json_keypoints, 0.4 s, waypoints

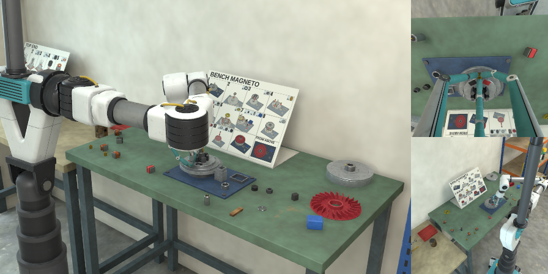R 356 -373 67, 23 -3 -97, 62 78 12, 7, tips 0 -9 199, 9 5 199, -9 5 199. Base. Camera -922 -1222 791, 79 49 -38, 53 -85 1
{"arm": {"points": [329.0, -369.7, 183.9, 347.7, -383.6, 65.4, 364.4, -362.5, 68.7], "thumb": [0.0, -9.4, 199.2], "index": [8.8, 4.6, 199.2], "middle": [-9.1, 5.4, 199.3]}, "base": [0.0, 0.0, 0.000]}

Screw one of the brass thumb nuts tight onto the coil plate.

{"arm": {"points": [329.3, -369.5, 185.2, 351.0, -381.7, 67.3, 361.3, -364.7, 69.2], "thumb": [0.0, -9.5, 199.3], "index": [9.0, 4.6, 199.1], "middle": [-9.5, 6.3, 199.3]}}
